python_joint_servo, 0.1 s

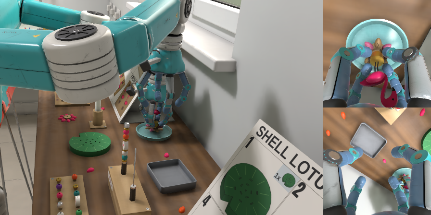R joints 85 61 -59 98 97 -102 -35, 486 -254 210, 0 0 -100, 0 100 0, 61, tips 0 -37 123, 37 0 123, 0 37 123, -37 0 123. L joints 88 10 -72 52 -98 86 -153, 535 -20 47, 0 -1 -100, -85 52 0, 28, tips 0 20 123, 20 0 123, 0 -21 123, -21 0 123. Torso joints 336. Base. Camera 285 -955 507, 25 88 -39, 97 -24 9
right.servo_j([1.482, 1.070, -1.025, 1.703, 1.693, -1.772, -0.603])
right.gripper.move(0.061)
right.move_thumb(0.000, -0.037, 0.123)
right.move_index(0.037, 0.000, 0.123)
right.move_middle(0.000, 0.037, 0.123)
right.move_ring(-0.037, 0.000, 0.123)
left.servo_j([1.533, 0.168, -1.252, 0.907, -1.707, 1.499, -2.668])
left.gripper.move(0.028)
left.move_thumb(0.000, 0.020, 0.123)
left.move_index(0.020, 0.000, 0.123)
left.move_middle(0.000, -0.021, 0.123)
left.move_ring(-0.021, 0.000, 0.123)
torso.move(0.336)
base.move(0.000, 0.000, 0.000)

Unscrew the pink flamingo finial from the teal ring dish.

right.gripper.move(0.062)
right.move_index(0.038, 0.000, 0.123)
right.move_middle(0.000, 0.038, 0.123)
right.move_ring(-0.038, 0.000, 0.123)
left.servo_j([1.537, 0.161, -1.262, 0.891, -1.697, 1.492, -2.894])
left.gripper.move(0.016)
left.move_thumb(0.000, 0.014, 0.123)
left.move_index(0.012, 0.000, 0.123)
left.move_middle(0.000, -0.016, 0.123)
left.move_ring(-0.011, 0.000, 0.123)
